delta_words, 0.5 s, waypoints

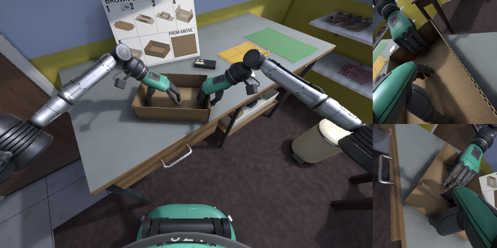R 87 417 377, -6 100 0, -100 -6 5, 3, tips 15 40 122, 20 58 124, 5 59 124, -12 60 120, -28 59 109. L -96 421 398, 3 100 1, -100 3 3, 96, tips 16 10 122, 21 -106 124, 4 -106 125, -13 -107 121, -28 -104 102. Base. Head 0 44. Camera 1217, 0 83 56, 100 0 0

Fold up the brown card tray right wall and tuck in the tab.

R left 1 down 5 away 1 tipaway 0 close 3t503527486i501484494m500494497r501496499l501498499 L left 1 down 7 near 1 tipaway 0t499498501i500499499m500500500r500500500l500500500
